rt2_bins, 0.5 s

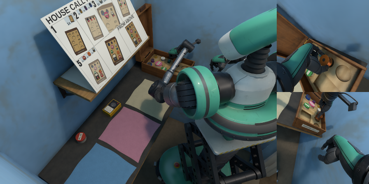R 385 -149 119, 5 -13 -99, 94 35 0, 11, tips 15 28 125, 15 66 126, 6 43 74, -10 40 66, -21 39 60. L 584 25 84, 4 -9 -100, -96 -29 -1, 25, tips 15 -19 124, 16 -73 125, 6 -45 62, -10 -43 56, -22 -41 51. Base. Camera -332 497 912, 64 -14 -76, -24 -97 -3

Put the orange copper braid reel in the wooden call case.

0 128 128 128 128 128 128 225 128 128 128 128 128 128 128 128 128 128 128 128 128 128 128 128 126 120 128 128 128 229 128 128 128 128 128 128 128 128 128 128 128 128 128 128 128 128 128 128
